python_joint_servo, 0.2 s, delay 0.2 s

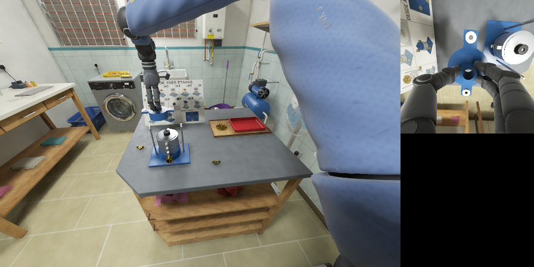R joints 131 4 -124 80 -67 46 -13, 827 71 216, -1 0 -100, -100 7 1, 25, tips 0 -25 176, 15 23 178, -15 23 178. Torso joints 495. Base. Head -12 36. Camera 143 -19 507, 79 -16 -59, -20 -98 0
arm.servo_j([2.295, 0.064, -2.173, 1.397, -1.176, 0.806, -0.232])
arm.gripper.move(0.025)
arm.move_thumb(0.000, -0.025, 0.176)
arm.move_index(0.015, 0.023, 0.178)
arm.move_middle(-0.015, 0.023, 0.178)
torso.move(0.495)
base.move(0.000, 0.000, 0.000)
head.move(-0.201, 0.620)

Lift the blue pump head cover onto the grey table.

arm.servo_j([2.182, 0.052, -2.193, 1.378, -1.105, 0.703, -0.190])
arm.gripper.move(0.010)
arm.move_thumb(0.000, -0.009, 0.171)
arm.move_index(0.015, 0.011, 0.174)
arm.move_middle(-0.015, 0.011, 0.174)
head.move(-0.199, 0.620)
